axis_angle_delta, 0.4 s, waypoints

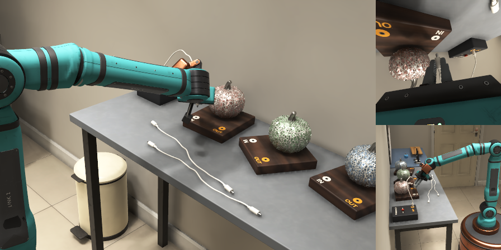R 735 -21 956, 65 47 -59, -59 81 0, 11. Camera -341 -902 1624, 67 57 -48, 66 -75 3

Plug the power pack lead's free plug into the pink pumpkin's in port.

position: 0.5 0.5 -3.2; rotation: 0.50 -0.74 -0.45 3.4; gripper: 0.0
